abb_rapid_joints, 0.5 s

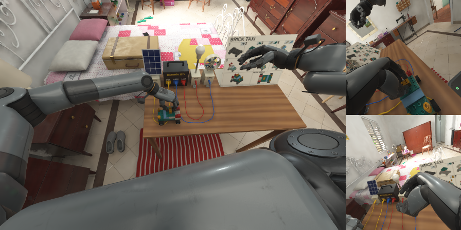R joints 49 133 -87 125 31 27 124, 467 -394 319, 25 77 -59, 95 -32 -1, 24, tips 17 27 123, 25 67 125, 6 67 124, -13 40 67. L joints 71 40 -81 100 110 -45 -40, 457 -76 99, -14 -7 -99, 17 98 -9, 15, tips 17 -33 123, 25 -65 125, 6 -64 124, -13 -42 57. Torso joints 675. Camera 115 -15 634, 49 -11 -86, -22 -97 0
T_ROB_R: MoveAbsJ [48.6,132.6,-87.1,124.9,30.6,27.5,124.5], vmax, fine, tool0;
T_ROB_R: g_MoveTo 24.0;
T_ROB_R: Set_thumb [16.9,26.7,123.2];
T_ROB_R: Set_index [25.3,66.9,124.7];
T_ROB_R: Set_middle [5.6,67.5,124.2];
T_ROB_R: Set_ring [-13.1,40.2,66.5];
T_ROB_L: MoveAbsJ [70.5,40.1,-81.1,99.7,109.7,-44.7,-40.0], vmax, fine, tool0;
T_ROB_L: g_MoveTo 15.1;
T_ROB_L: Set_thumb [17.1,-32.8,123.0];
T_ROB_L: Set_index [25.1,-64.7,124.9];
T_ROB_L: Set_middle [5.6,-63.9,124.4];
T_ROB_L: Set_ring [-13.5,-41.9,57.4];
Set_torso [675.5];

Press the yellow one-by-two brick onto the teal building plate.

T_ROB_R: g_MoveTo 24.3;
T_ROB_R: Set_thumb [17.0,26.9,123.2];
T_ROB_R: Set_index [25.0,66.9,124.7];
T_ROB_R: Set_middle [5.6,68.1,124.2];
T_ROB_R: Set_ring [-13.2,40.2,66.6];
T_ROB_L: MoveAbsJ [70.7,40.4,-81.0,100.2,109.7,-44.8,-39.7], vmax, fine, tool0;
T_ROB_L: g_MoveTo 26.8;
T_ROB_L: Set_thumb [17.0,-24.4,124.0];
T_ROB_L: Set_index [25.4,-69.4,124.9];
T_ROB_L: Set_middle [5.6,-69.3,124.4];
T_ROB_L: Set_ring [-13.3,-39.9,66.4];
